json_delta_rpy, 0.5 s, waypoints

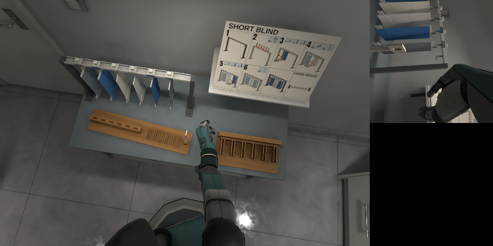R 272 534 269, 63 47 -62, -27 88 39, 12, tips 15 27 124, 15 66 126, 6 44 74. Base. Camera 67 307 1316, 10 25 -96, 95 -31 1

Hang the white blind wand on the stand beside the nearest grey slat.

{"arm": {"position": {"x": -115.1, "y": -23.9, "z": -31.5}, "rotation": {"roll": -10.6, "pitch": -17.2, "yaw": 20.0}, "thumb": {"thumb_x": 0.3, "thumb_y": 0.3, "thumb_z": 0.4}, "index": {"index_x": 0.2, "index_y": 0.1, "index_z": 0.0}, "middle": {"middle_x": -0.1, "middle_y": 0.3, "middle_z": 0.3}}}
